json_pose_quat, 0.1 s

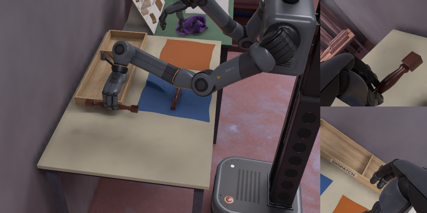R 526 -210 197, 4 5 -100, 100 1 4, 60, tips 17 8 124, 27 85 125, 6 85 124, -16 86 121. L 678 275 94, 1 6 -100, -11 -99 -6, 11, tips 17 -30 124, 25 -59 125, 6 -57 125, -13 -56 121. Base. Camera 228 1426 1120, 16 -75 -65, -98 -21 0
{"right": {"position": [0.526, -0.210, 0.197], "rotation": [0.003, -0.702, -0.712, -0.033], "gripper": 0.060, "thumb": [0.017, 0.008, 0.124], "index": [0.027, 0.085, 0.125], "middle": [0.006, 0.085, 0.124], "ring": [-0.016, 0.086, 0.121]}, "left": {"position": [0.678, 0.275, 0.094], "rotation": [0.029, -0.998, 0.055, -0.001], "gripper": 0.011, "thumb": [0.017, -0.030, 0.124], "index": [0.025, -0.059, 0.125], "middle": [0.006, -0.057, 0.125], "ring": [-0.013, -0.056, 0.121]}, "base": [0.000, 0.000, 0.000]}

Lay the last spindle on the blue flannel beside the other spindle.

{"right": {"middle": [0.006, 0.085, 0.125], "ring": [-0.016, 0.085, 0.121]}, "left": {"position": [0.659, 0.252, 0.091], "rotation": [0.027, -0.991, 0.132, -0.001], "gripper": 0.000, "thumb": [0.018, -0.048, 0.119], "index": [0.023, -0.051, 0.122], "middle": [0.006, -0.052, 0.123], "ring": [-0.013, -0.053, 0.119]}}
